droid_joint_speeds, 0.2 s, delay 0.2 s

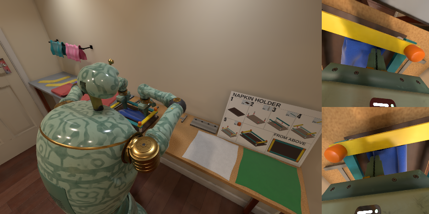R joints 110 0 -95 79 127 -104 20, 521 62 37, 0 0 -100, -100 -1 0, 2. L joints 97 54 -78 109 125 -117 8, 522 265 37, 0 0 -100, 100 9 0, 2. Torso joints 173. Base. Camera -130 -466 687, 70 43 -57, 52 -85 0

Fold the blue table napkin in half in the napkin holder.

[0.00, 0.00, 0.00, 0.00, 0.00, 0.00, 0.00, 0.89, 0.00, -0.01, 0.00, 0.00, 0.00, 0.00, 0.01, 0.85, 0.000, 0.000, 0.000, 0.00]
